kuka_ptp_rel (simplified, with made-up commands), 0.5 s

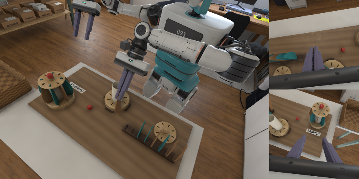R joints 51 76 -17 110 -88 90 3, 481 -375 282, 52 25 -81, 44 -90 0, 56. L joints 107 10 -95 91 -107 90 94, 558 19 221, 54 14 -83, 24 -97 -1, 3. Torso joints 349. Base. Camera 792 270 656, -53 -41 -75, -70 70 11

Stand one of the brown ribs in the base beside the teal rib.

R: PTP_REL {A1 0.05, A2 -0.04, A3 -0.02, A4 0.03, A5 -0.04, A6 0.04, A7 0.05}
L: PTP_REL {A1 -2.72, A2 -14.00, A3 -0.84, A4 -7.26, A5 -1.16, A6 1.18, A7 6.92}
L: GRIP(0.2)
